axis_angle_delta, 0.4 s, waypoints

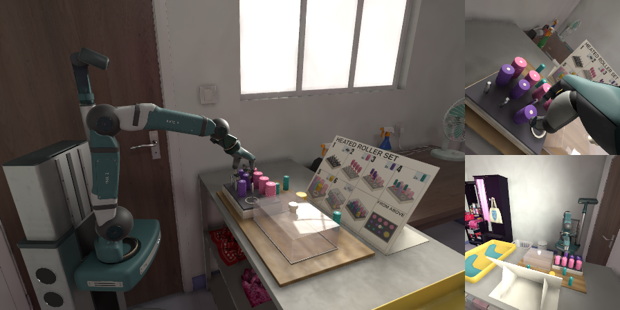R 486 232 140, -4 -1 -100, 90 44 -4, 20, tips 15 22 124, 15 70 125, 6 44 67. Base. Camera 501 -704 550, -6 95 -32, 100 5 -2

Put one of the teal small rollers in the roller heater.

position: 6.0 -3.0 2.9; rotation: 0.41 -0.03 -0.91 16.2; gripper: 2.0; thumb: 0.0 0.0 0.0; index: 0.0 0.0 0.0; middle: 0.0 0.0 0.6
